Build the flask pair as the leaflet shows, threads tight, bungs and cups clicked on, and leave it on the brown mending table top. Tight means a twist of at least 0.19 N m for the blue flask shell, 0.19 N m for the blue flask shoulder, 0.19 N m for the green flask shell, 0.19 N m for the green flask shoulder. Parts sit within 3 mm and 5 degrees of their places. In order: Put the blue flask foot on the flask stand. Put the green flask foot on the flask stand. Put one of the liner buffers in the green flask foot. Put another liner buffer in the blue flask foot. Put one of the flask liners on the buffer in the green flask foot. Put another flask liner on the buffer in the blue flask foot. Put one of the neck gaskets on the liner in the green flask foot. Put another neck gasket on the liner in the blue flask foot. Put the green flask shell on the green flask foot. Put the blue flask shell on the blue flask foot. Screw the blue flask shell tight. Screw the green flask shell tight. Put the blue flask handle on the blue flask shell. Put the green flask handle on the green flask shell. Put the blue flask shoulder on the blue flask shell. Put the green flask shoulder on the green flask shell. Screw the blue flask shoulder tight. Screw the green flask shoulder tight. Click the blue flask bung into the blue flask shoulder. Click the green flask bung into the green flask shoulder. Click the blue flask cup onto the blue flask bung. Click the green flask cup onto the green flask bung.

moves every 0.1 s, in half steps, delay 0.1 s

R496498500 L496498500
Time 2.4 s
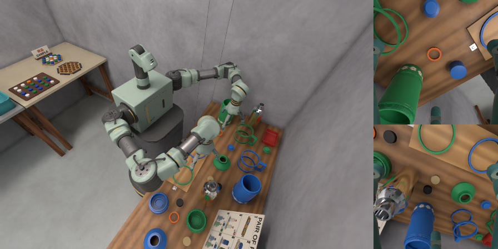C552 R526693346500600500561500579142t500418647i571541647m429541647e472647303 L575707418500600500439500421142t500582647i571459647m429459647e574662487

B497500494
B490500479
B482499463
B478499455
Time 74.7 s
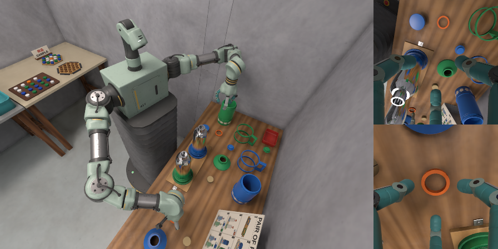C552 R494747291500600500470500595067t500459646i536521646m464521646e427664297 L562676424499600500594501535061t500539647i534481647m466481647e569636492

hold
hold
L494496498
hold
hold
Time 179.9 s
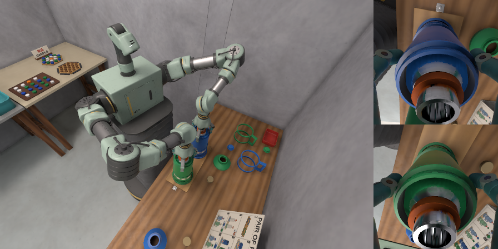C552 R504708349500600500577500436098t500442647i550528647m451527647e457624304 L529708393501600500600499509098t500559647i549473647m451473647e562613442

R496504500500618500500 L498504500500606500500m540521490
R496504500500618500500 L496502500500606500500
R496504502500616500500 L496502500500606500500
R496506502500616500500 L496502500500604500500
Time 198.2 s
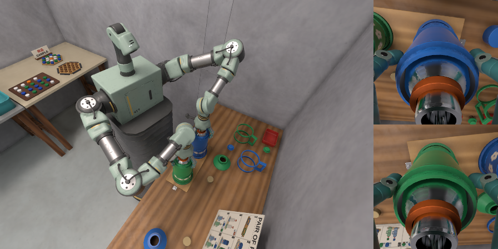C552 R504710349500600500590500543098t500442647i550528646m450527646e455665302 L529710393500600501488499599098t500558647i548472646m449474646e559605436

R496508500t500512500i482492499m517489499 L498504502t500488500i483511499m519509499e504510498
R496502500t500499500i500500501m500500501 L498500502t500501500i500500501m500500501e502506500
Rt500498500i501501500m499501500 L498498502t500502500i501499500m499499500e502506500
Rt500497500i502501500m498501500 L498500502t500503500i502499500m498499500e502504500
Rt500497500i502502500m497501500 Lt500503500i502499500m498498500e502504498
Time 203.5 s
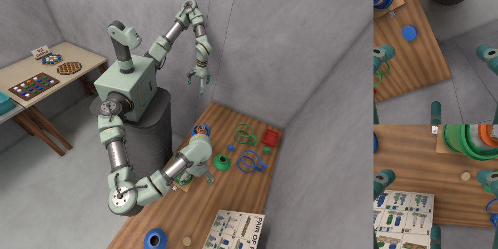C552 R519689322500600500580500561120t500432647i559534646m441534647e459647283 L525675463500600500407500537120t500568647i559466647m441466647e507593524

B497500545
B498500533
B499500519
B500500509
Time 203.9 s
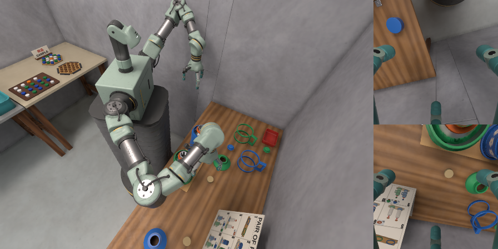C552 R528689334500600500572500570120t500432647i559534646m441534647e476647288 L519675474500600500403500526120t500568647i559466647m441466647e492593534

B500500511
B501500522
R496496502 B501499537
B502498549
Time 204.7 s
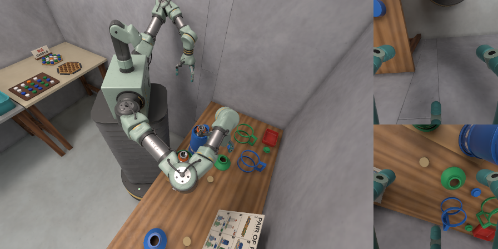C552 R546689357500600500555500584120t500432647i559534646m441534647e503647300 L506675492500600500400500504120t500568647i559466647m441466647e469593544

B503498582
B503498581
B503498578
B502499573
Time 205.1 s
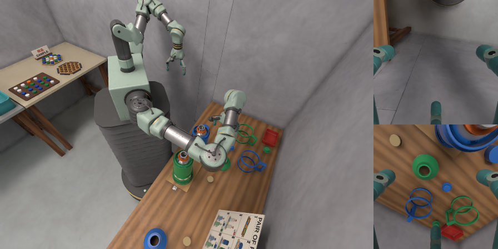C552 R559689385500600500534500594120t500432647i559534646m441534647e529647319 L489675507500600500402500481120t500568647i559466647m441466647e441593549

B502499565
B502499554
B501499543
B501499530
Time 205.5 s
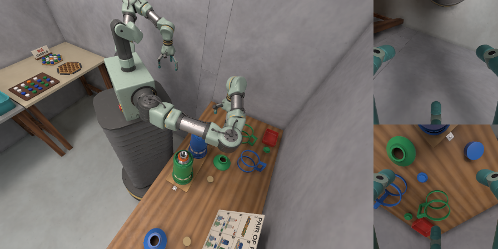C552 R564689408500600500518500598120t500432647i559534646m441534647e547647340 L474675516500600500407500464120t500568647i559466647m441466647e418593549

B500499516
hold
hold
hold
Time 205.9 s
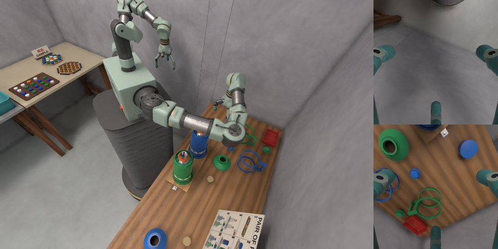C552 R565689414500600500513500599120t500432647i559534646m441534647e552647346 L470675518500600500408500460120t500568647i559466647m441466647e411593548

hold
hold
R513510485500478500500t500495500i504502500m496503500
R530522467500458500500t500492500i507504500m493504500
R546536450500438500500
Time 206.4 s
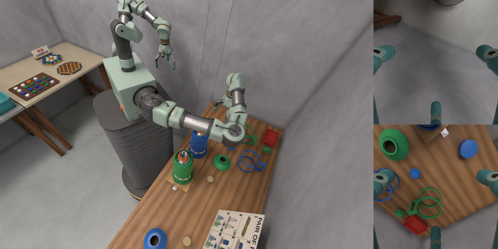C552 R565689413500600500512500599122t500431647i560534646m440534647e552647346 L470675518500600500408500461120t500568647i559466647m441466647e411593548

R555540443500428500500
R557544441500424500500
R557544441500422498500
R557544441500422498500
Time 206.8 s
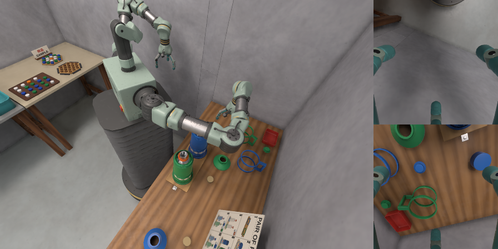C552 R573696405499600500474500597136t500424647i566538646m434538646e549647340 L470675518500600500408500461120t500568647i559466647m441466647e411593548

R557542441500422498500
R557542441500422498500
R557542441500422498500
R557542441500422498500
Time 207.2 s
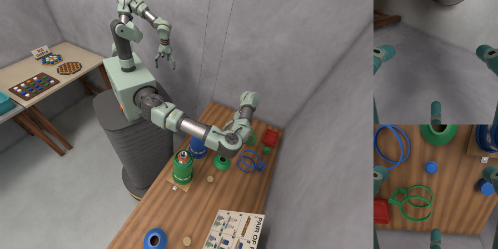C552 R583703395500600500436500576136t500424647i566538646m434538646e547648335 L470675518500600500408500461120t500568647i559466647m441466647e411593548

R557542443500422500500
R557542441500424500500
R557542443500424500500
R557544441500422498500
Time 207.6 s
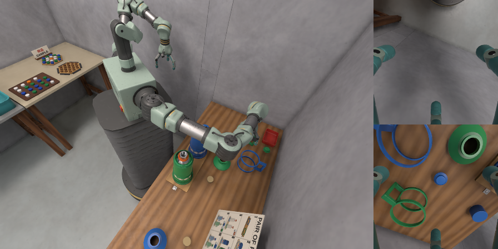C552 R593711386499600500409499542136t500424647i566538646m434538646e546649333 L470675518500600500408500461120t500568647i559466647m441466647e411593548

R555544443500422498500
R555544443500422498500
R553546446500424498500
R542550458500430498500
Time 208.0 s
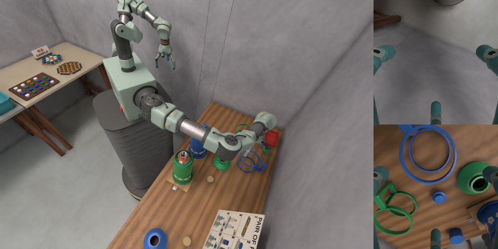C552 R603719376499600501400499499136t500424647i566538646m434538646e546651334 L470675518500600500408500461120t500568647i559466647m441466647e411593548

R527550469498440498500
R513536485500460498500
hold
hold
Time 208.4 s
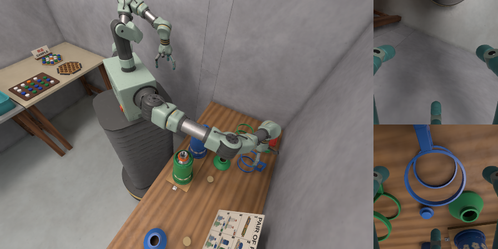C552 R609727370499600500406499465136t500424647i566538646m434538646e548654337 L471675518500600500408500461120t500568647i559466647m441466647e411593548

R498496500
hold
hold
R498522502498500500500
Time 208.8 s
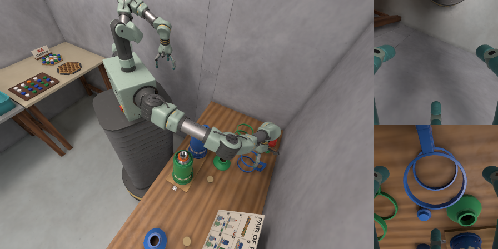C552 R609728370500600500408500462136t500424647i566538646m434538646e547654337 L470675518500600500408500461120t500568647i559466647m441466647e411593548

R498546502
R496564502
R498562500
R496542500
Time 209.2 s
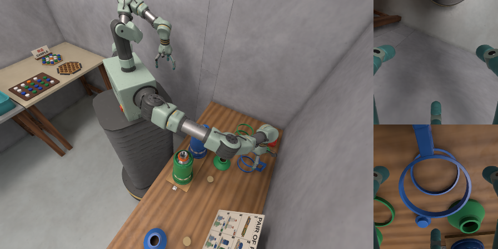C552 R609735370499600500408499462136t500424647i566538646m434538646e548657339 L470675518500600500408500461120t500568647i559466647m441466647e411593548

R496522500500500498500
hold
hold
R498496500
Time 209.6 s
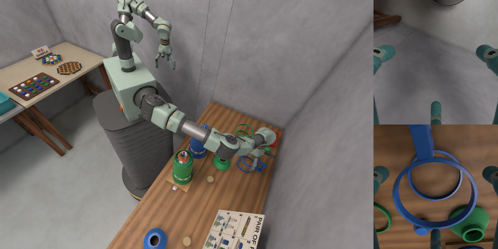C552 R609740370500600500408500462136t500424647i566538646m434538646e548660340 L470675518500600500408500461120t500568647i559466647m441466647e411593548

hold
R498496500
hold
hold
R496494502
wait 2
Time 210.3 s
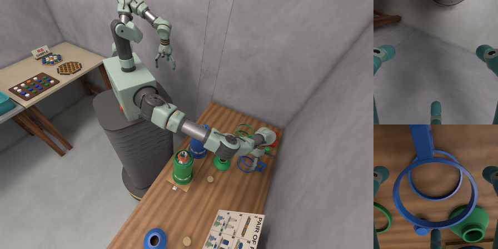C552 R609740370500600500408500462136t500424647i566538646m434538646e548660340 L470675518500600500408500461120t500568647i559466647m441466647e411593548

hold
Rt500505500i496498500m504498500
Rt500513500i489494500m511494500
Ri489494500m511494500
Rt500508500i491495500m509495500
Rt500504500
